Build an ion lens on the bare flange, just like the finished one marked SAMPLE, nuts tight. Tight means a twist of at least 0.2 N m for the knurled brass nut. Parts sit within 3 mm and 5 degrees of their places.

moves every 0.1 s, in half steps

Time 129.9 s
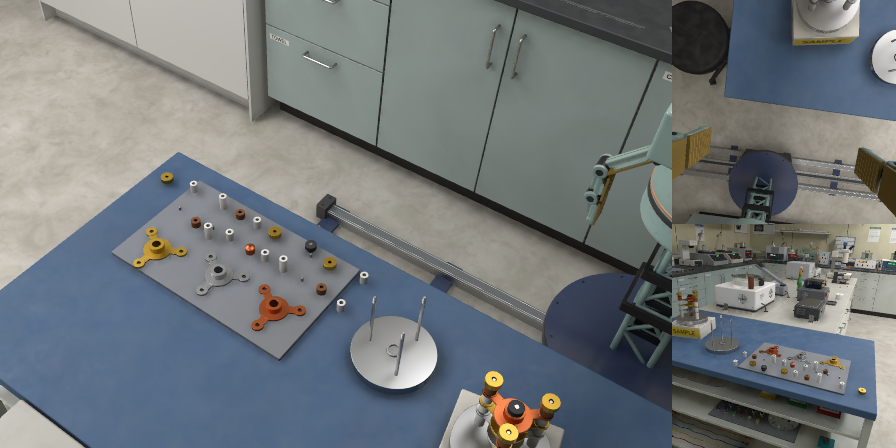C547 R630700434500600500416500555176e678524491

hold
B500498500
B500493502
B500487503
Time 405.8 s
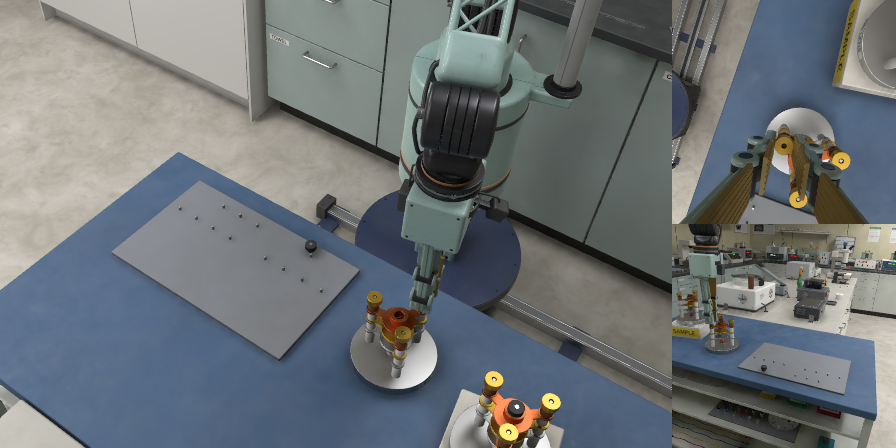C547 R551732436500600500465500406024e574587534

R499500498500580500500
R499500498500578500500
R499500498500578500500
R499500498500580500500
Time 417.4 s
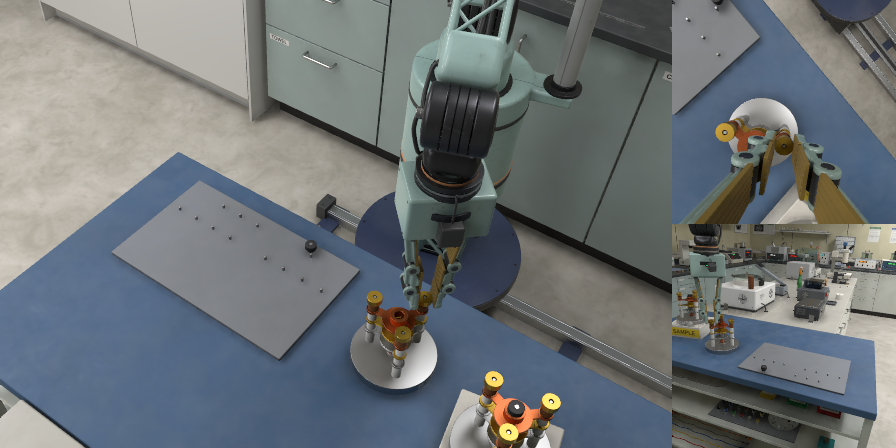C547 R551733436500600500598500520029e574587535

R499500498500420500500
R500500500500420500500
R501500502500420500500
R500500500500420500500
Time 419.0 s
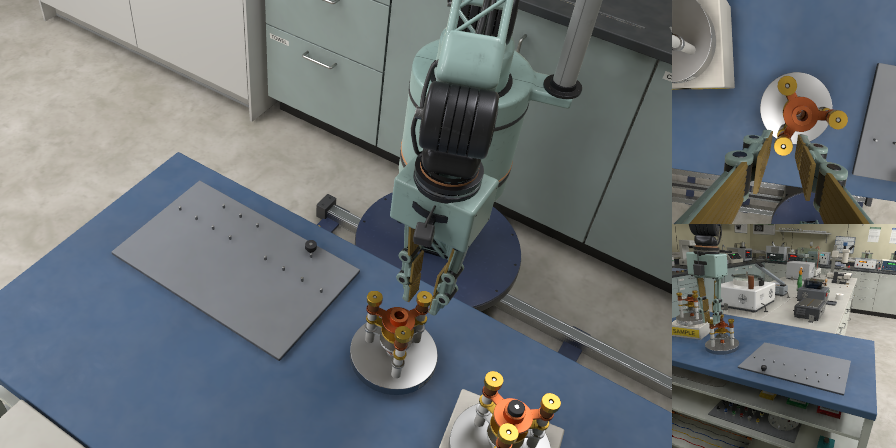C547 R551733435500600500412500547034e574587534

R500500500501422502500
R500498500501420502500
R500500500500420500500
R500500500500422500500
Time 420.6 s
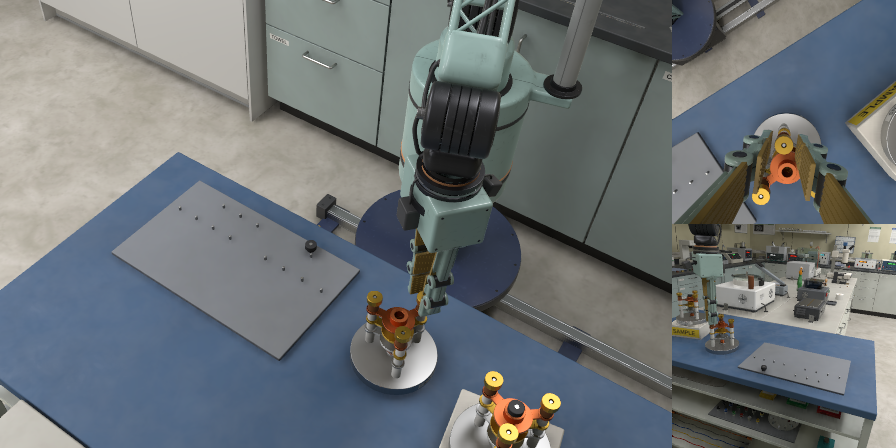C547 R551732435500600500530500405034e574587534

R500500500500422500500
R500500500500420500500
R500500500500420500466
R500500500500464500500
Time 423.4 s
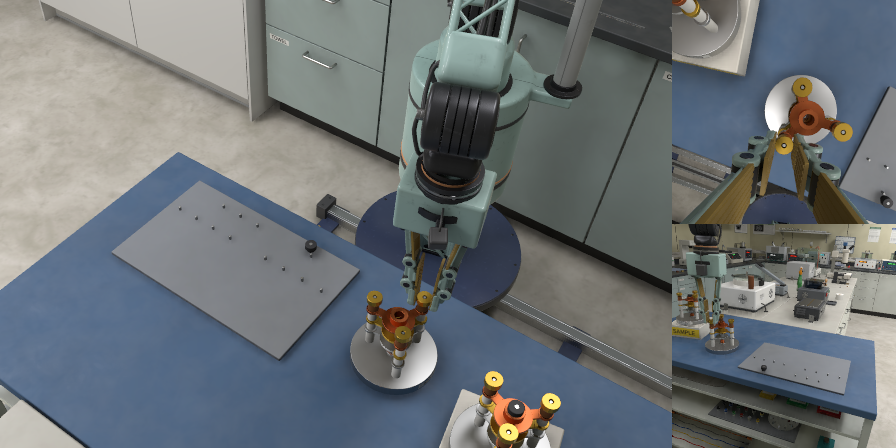C547 R552733436500600501405500532022e574587534

R499500498498580501500
R499500498500580500500
R497500500500580500500
R497500500500580500500
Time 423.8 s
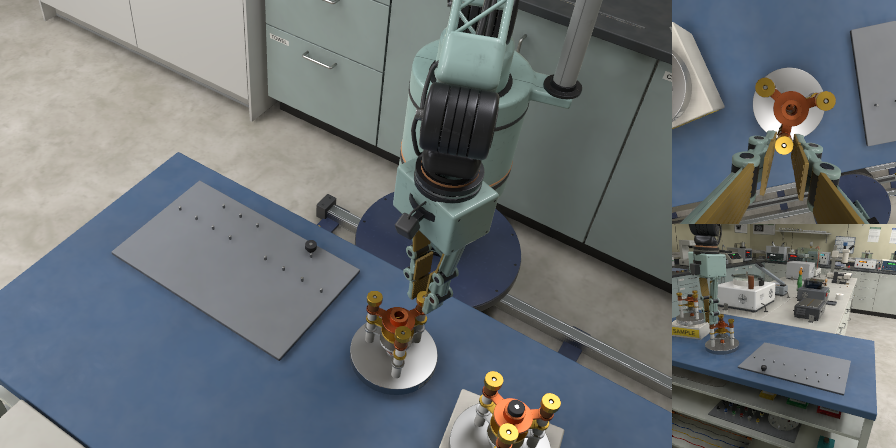C547 R552733436501600500447500585022e574587534

R497500500498580501500
R497500500500580500500
R497500500501582502500
R497500500501572502500
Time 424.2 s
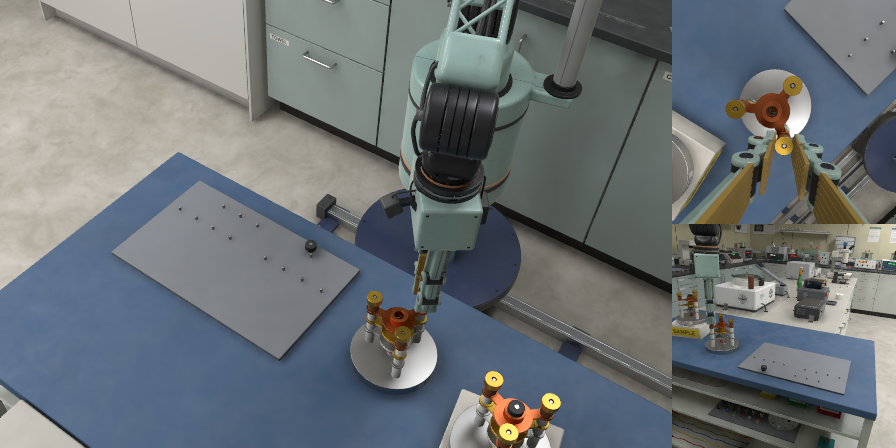C547 R552733435501600500497500600023e574588534

R498500501500550500500
R500500500498534501500
R500500500500528500500
R500500500500528500500
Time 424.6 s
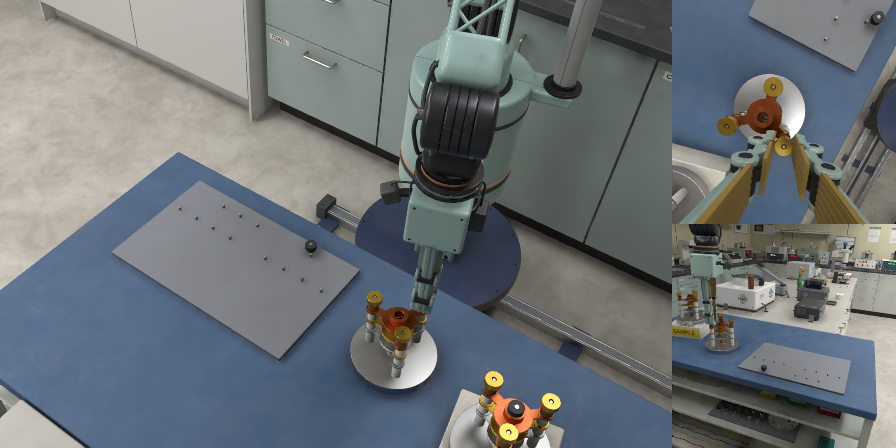C547 R551733436500600500529500596024e574587534

R500500500500528500500
R500500500500530500500
R500500500500548500500
R500500500500568500500
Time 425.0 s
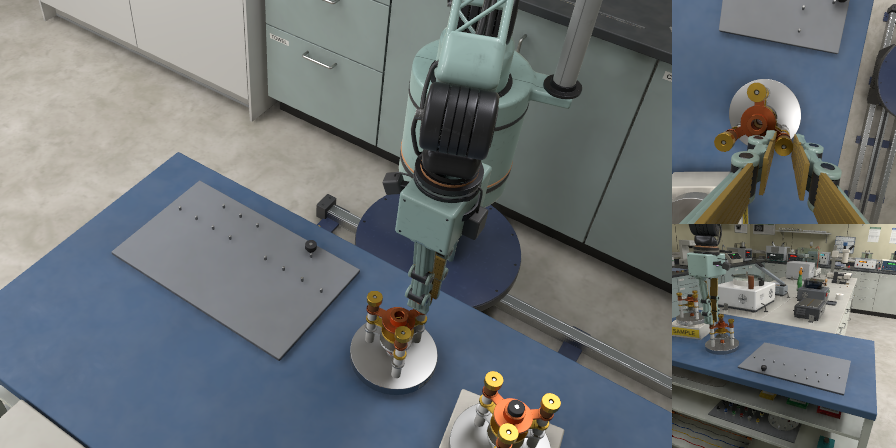C547 R551733436500600500558500581023e574587534

R500500500500576500500
R499500498500578500500
R499500498500564500500
R499500498500532500500
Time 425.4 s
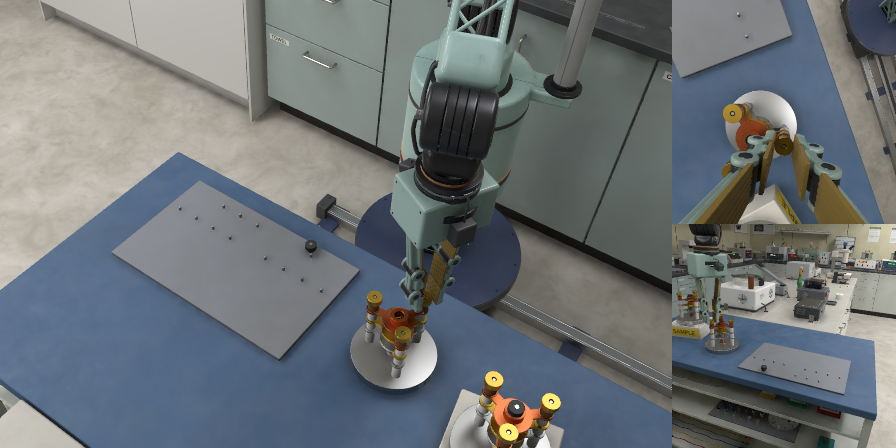C547 R552733436500600500589500546024e574587534

hold
hold
R499500498498522501500
R499500498498542501500
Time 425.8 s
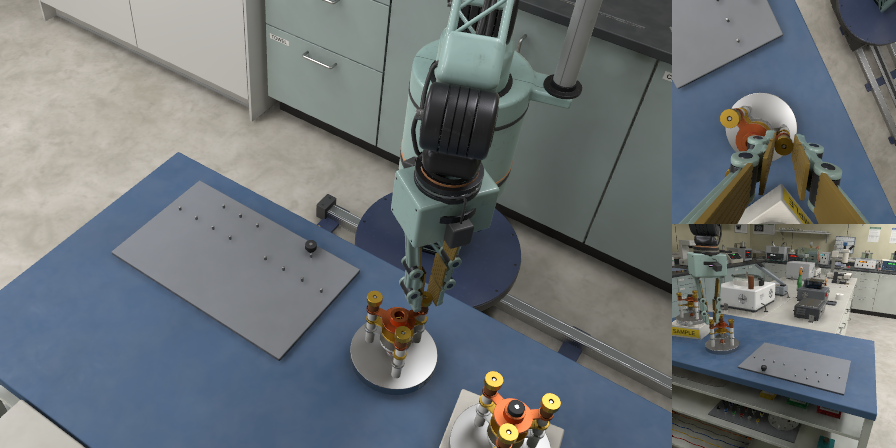C547 R552733436500600500593500537024e574587534

R499500498500550500500
R499500498500546500500
R497500500500528500500
R498500501
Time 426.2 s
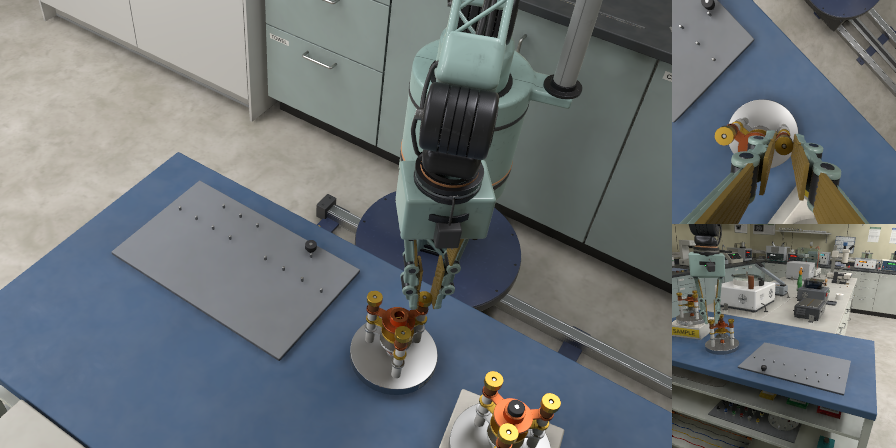C547 R552733436501600500600499506023e574587534

hold
hold
R498500501500500500510
hold
hold
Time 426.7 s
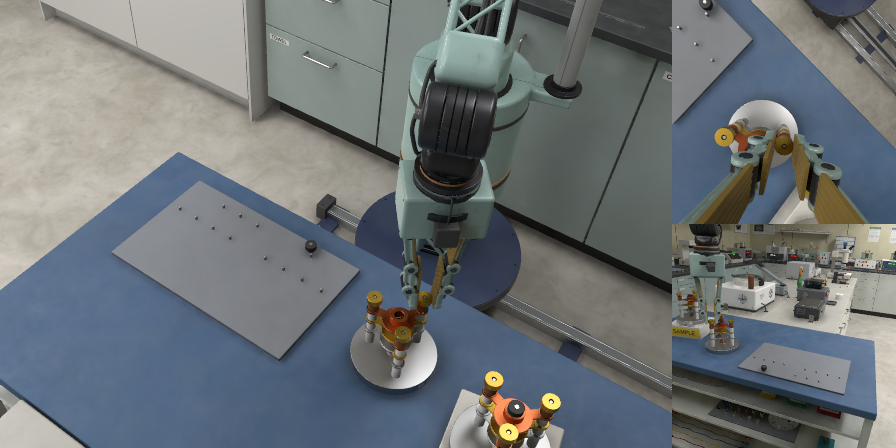C547 R551733436501600500600499505024e573587534

hold
hold
hold
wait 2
R495468504500496500500
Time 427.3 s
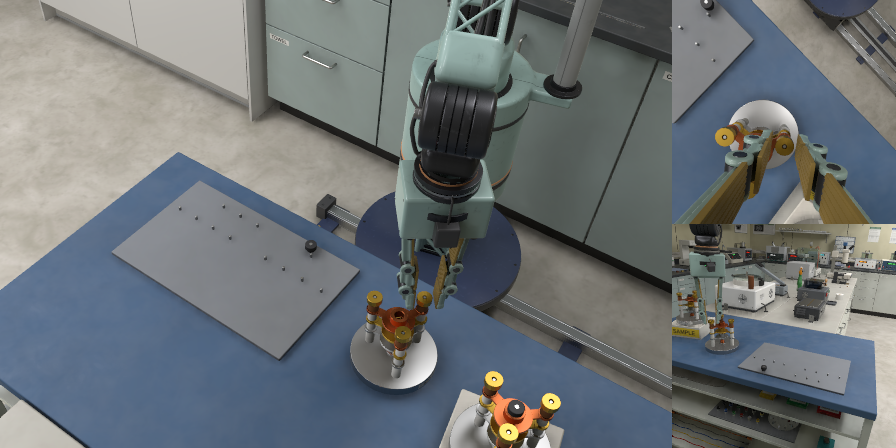C547 R551732436501600500600499506033e573587534

R486438514500492500497
R462436542500488500500
R440462565500484500497
R426488580500480500500
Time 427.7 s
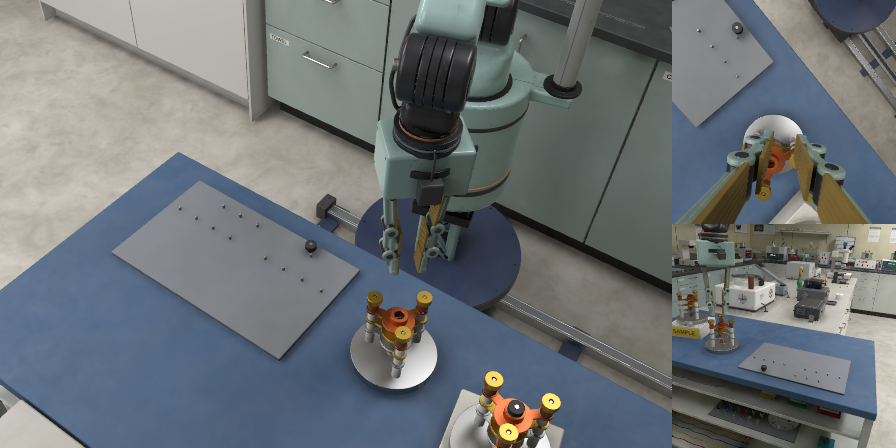C547 R542721446500600499599500517030e572581545

R424504584503478500500
R424524584504478502500
R425532582504478502500
R427540581503478503500
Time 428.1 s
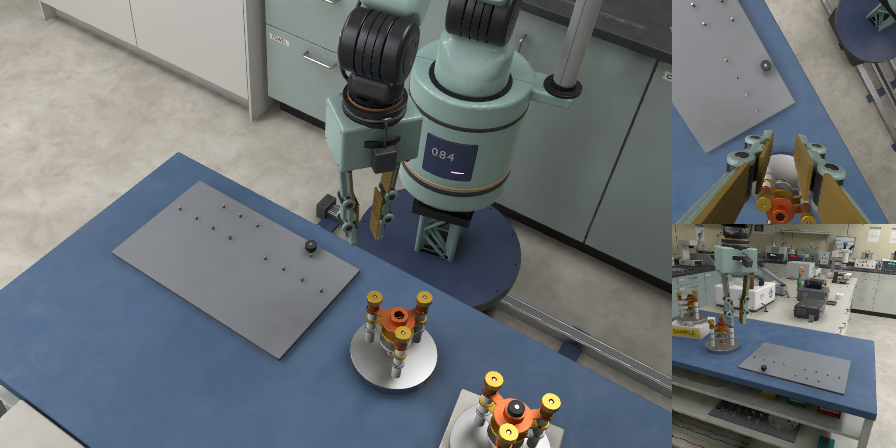C547 R528725462501600499595499531030e565577555

R429548577503478503500
R433556573503478503500
R435564569503480503500
R443572563503480503500
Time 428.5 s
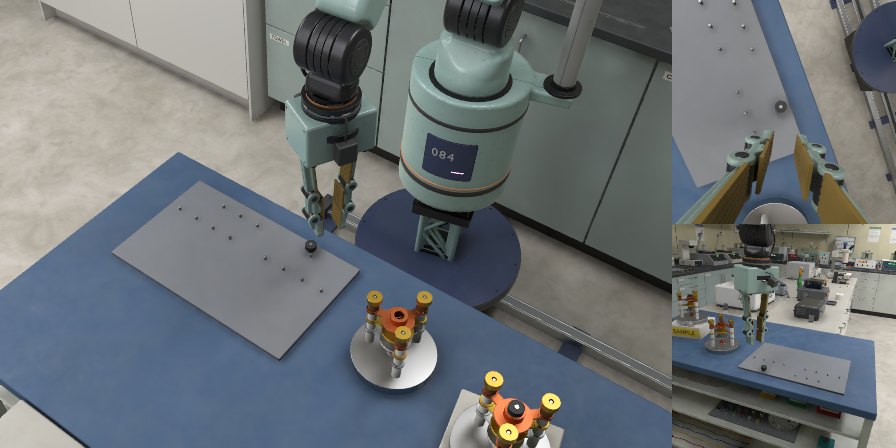C547 R511739480501600499588499548030e557577558

R451572554503482503500
R465562539503488503500
R478544523503492503500
R490522510
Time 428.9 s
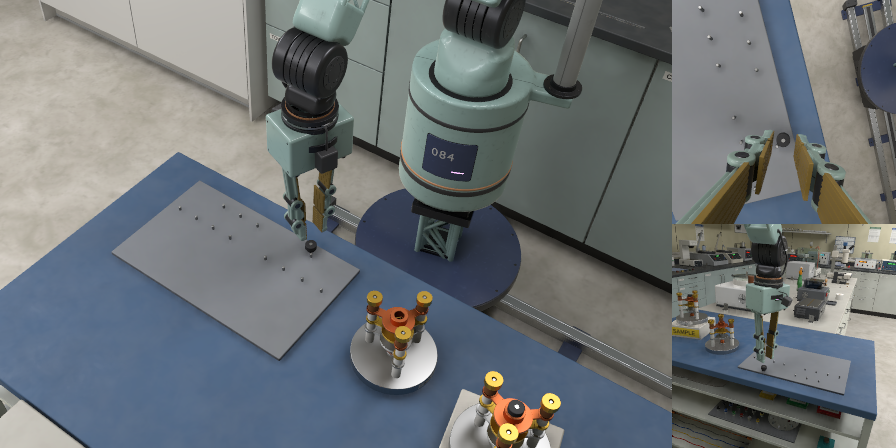C547 R505750487501600500583499555030e549581556

hold
hold
hold
R500516500
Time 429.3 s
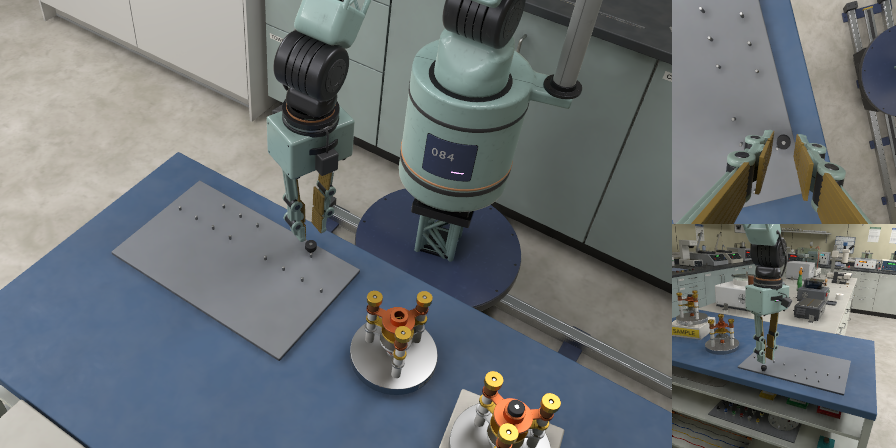C547 R505751487500600500583500555030e549581555

R500530500
R500538500
R501534502
R500526500
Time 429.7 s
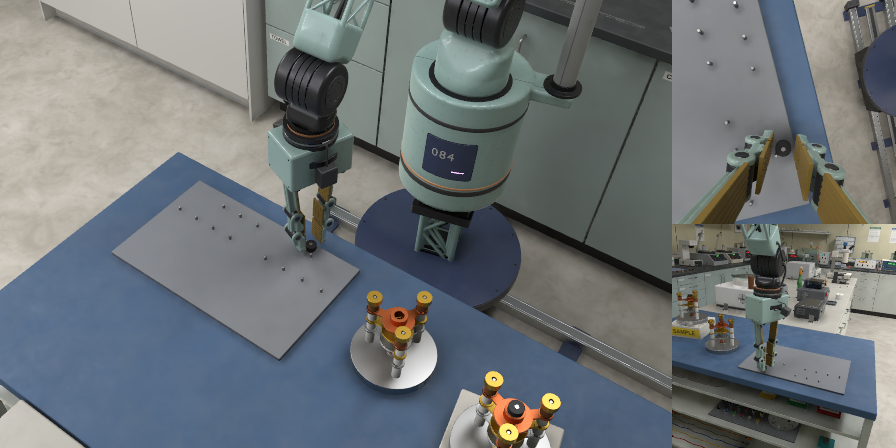C547 R505759487500600501583499555030e546584551

R500514500
R500504500498500501500
hold
hold
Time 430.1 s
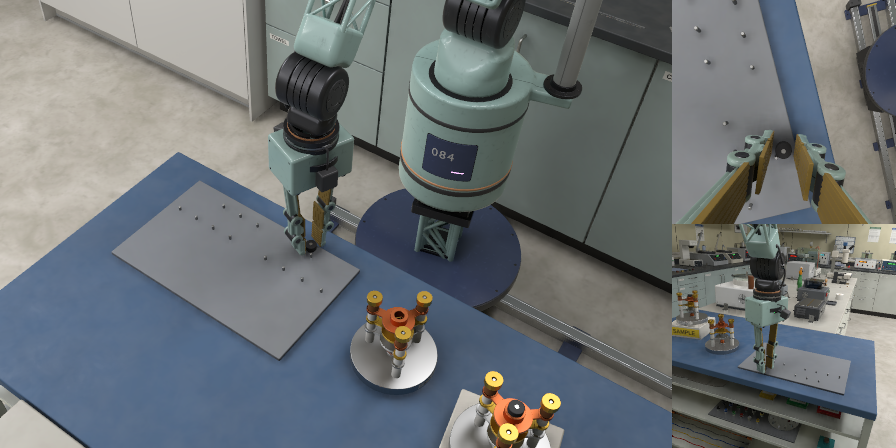C547 R505760487500600500583500555030e546585550

R500500500500500500470
hold
hold
hold
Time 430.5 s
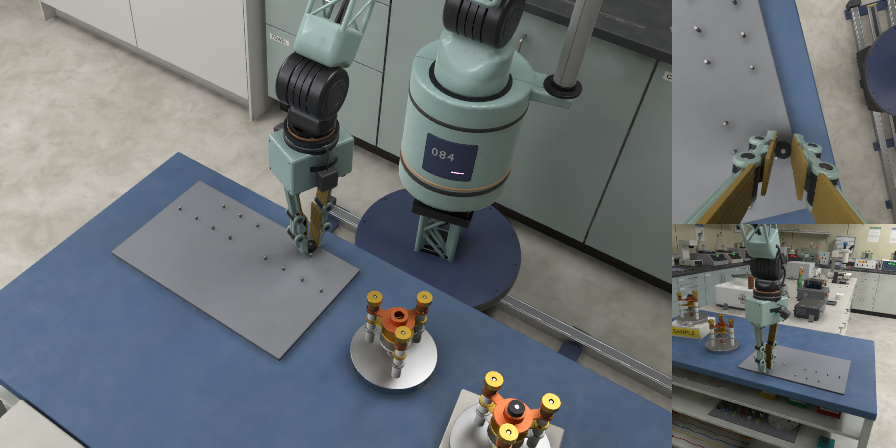C547 R505760487500600500583500555020e546585550

hold
hold
R500480500
R500458497
R512436483500494500500
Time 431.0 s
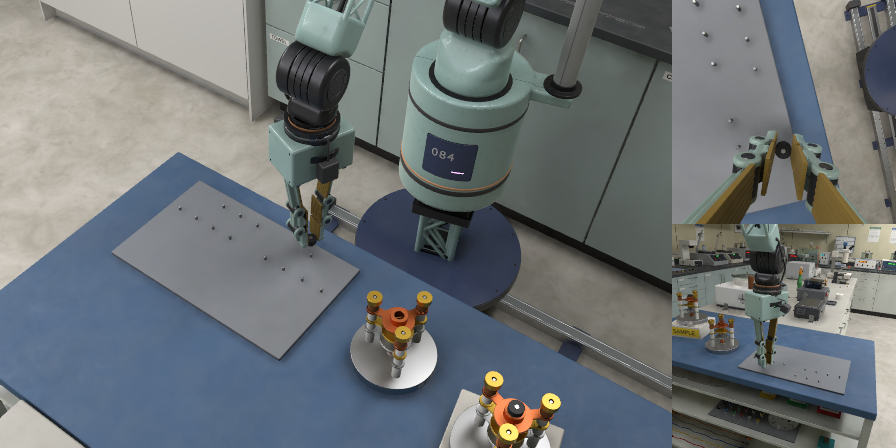C547 R505755487499600500583501555020e548583553

R525430461502488499500
R538428443503482500500
R547436428502480499500
R552444421500478497500
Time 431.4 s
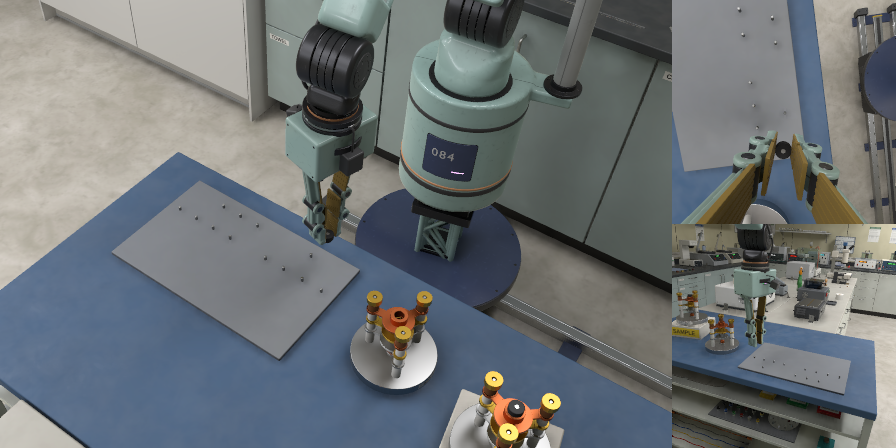C547 R513739474499600501575500566020e556579554

R553448417499476498500
R555454416499476498500
R555460413499476498500
R558466410497478497500
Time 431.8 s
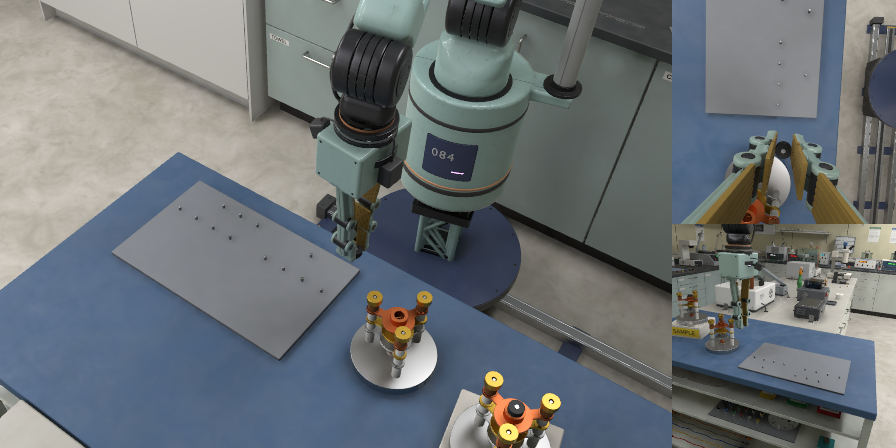C547 R525728455499600501562500579020e563581548

R560470409497478497500
R558482410497478497500
R555494413499482498500
R544506430497486500500
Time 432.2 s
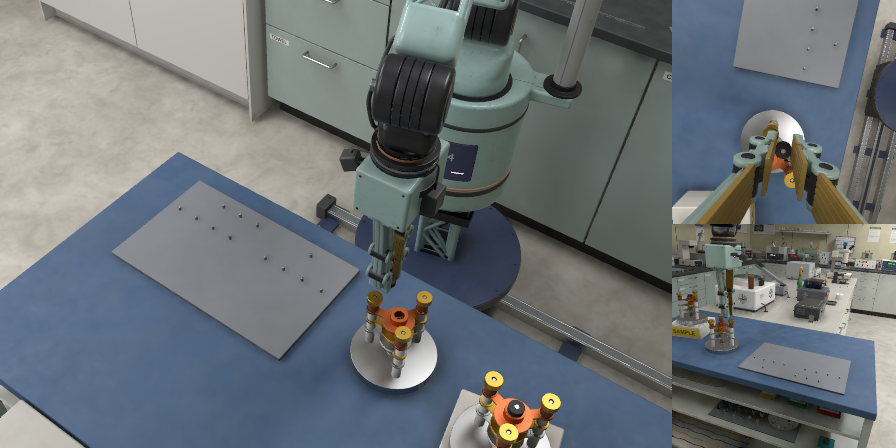C547 R537725437499600502550499587020e567586538

R531512453496490498500
R515510477
hold
R500502500
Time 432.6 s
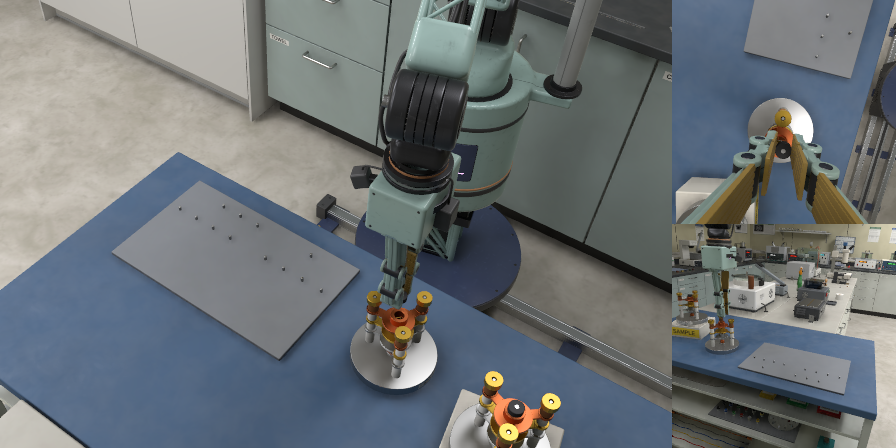C547 R540726432499600500547500588020e569589534

hold
R500500497
R504502492
R504508486
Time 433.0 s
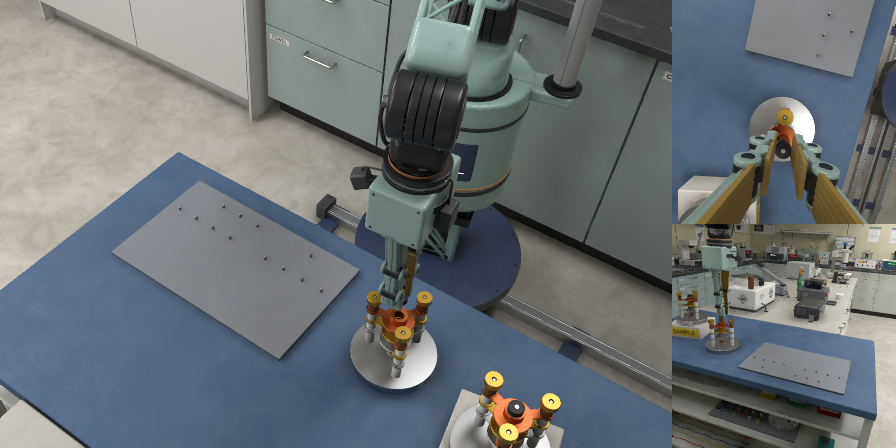C547 R540726431500600500547500588020e569589533

R502522490
R500530497
R500524500
R500514500
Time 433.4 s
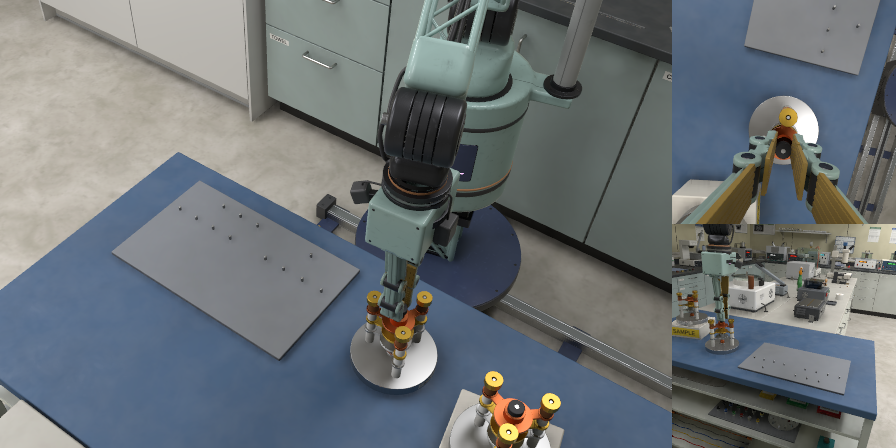C547 R540732430500600500547500588020e568591530

R500514500
R500518500
R500514500
hold
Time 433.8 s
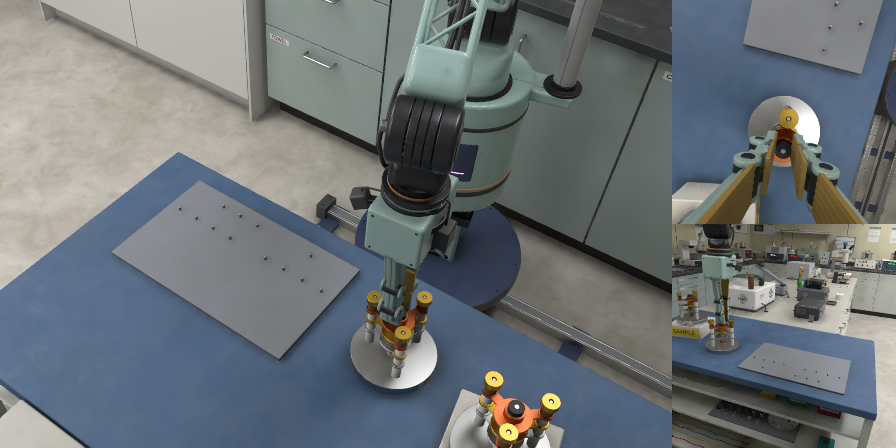C547 R540734430500600500547500588020e568592530

hold
R500502500500500500510
R500502500500500500506
hold
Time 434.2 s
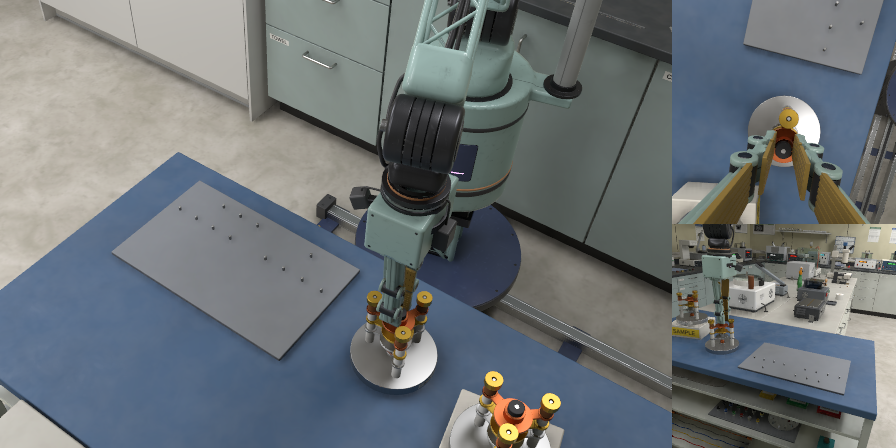C547 R540734430500600500547500588030e568592530

hold
R502482499
R503448497
R511416494500500500540
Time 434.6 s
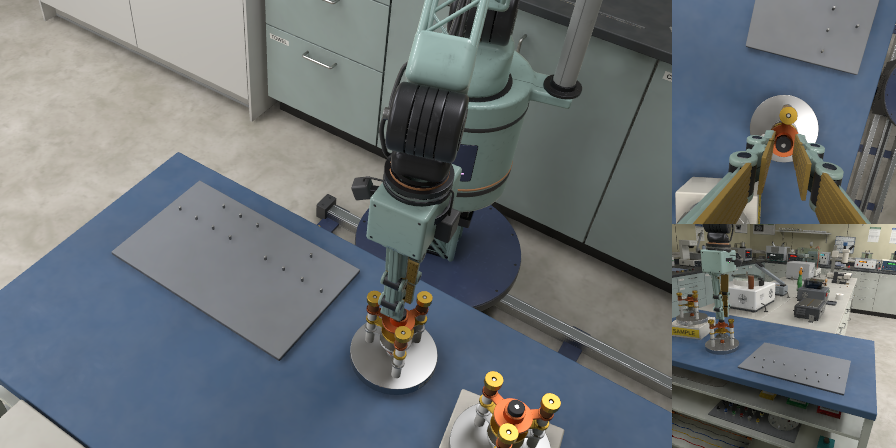C547 R541730430500600500547500588027e569590531

R524400488500500500540
R539398481503500500540
R551402474503500500529
R553422469
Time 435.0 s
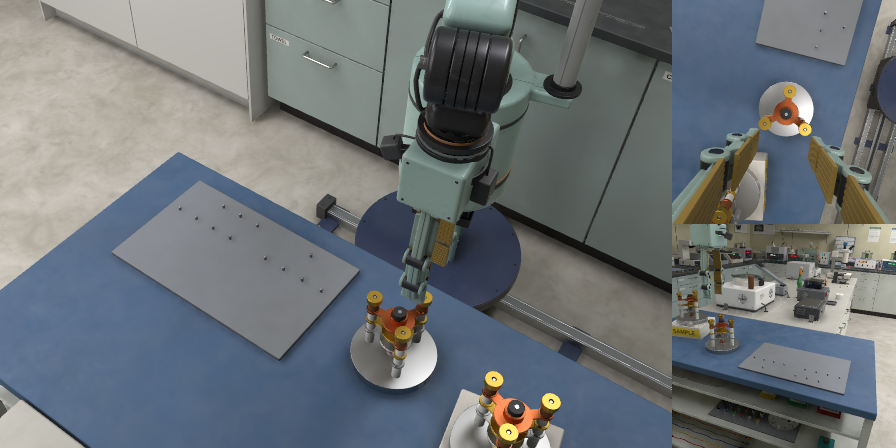C547 R548708426499600500547501588069e574586536

R550452472
R536480481
R516494492
hold
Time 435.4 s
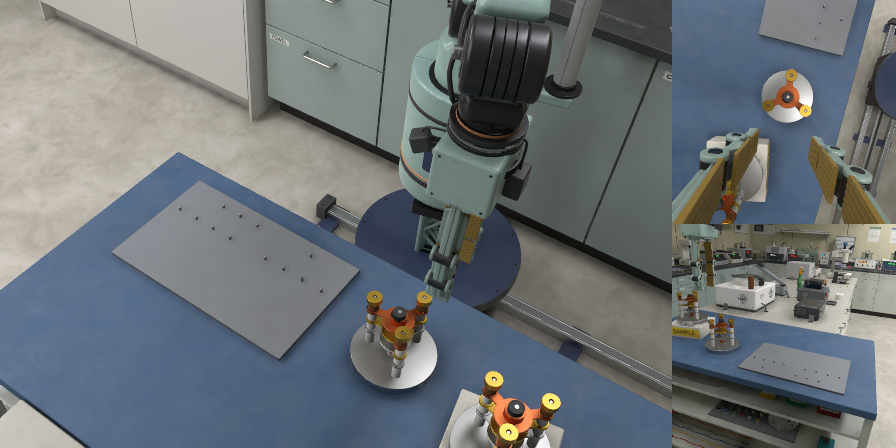C547 R556701422499600500547500588070e578587534

hold
hold
R496514514499470498465
R490530529500442500500
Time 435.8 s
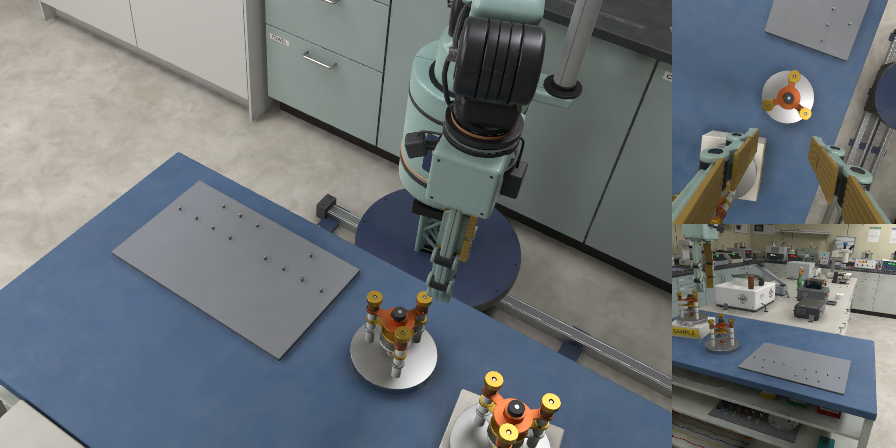C547 R555702423500600500539500592070e577586535

R490536532500432500500
R494538524500432500500
R494538518500432500500
R496536517500432500500
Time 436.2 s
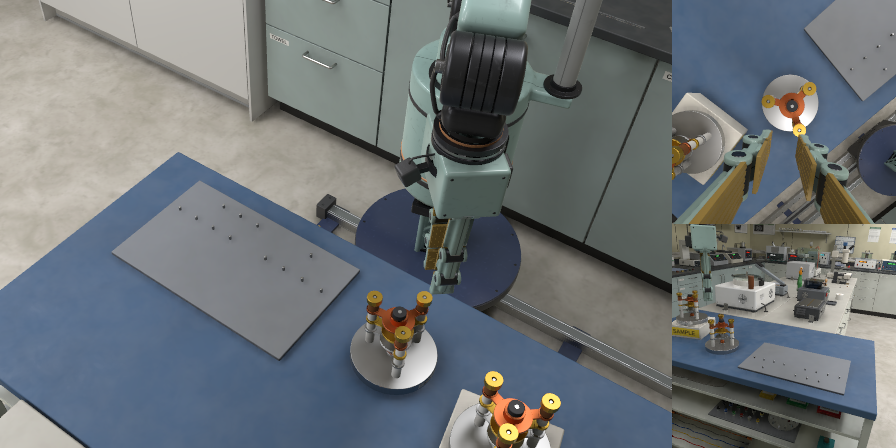C547 R554710429500600500488500599035e576585538

R496536517500432500500
R496538517500432500500
R494540515500432500500
R494540515500432500500
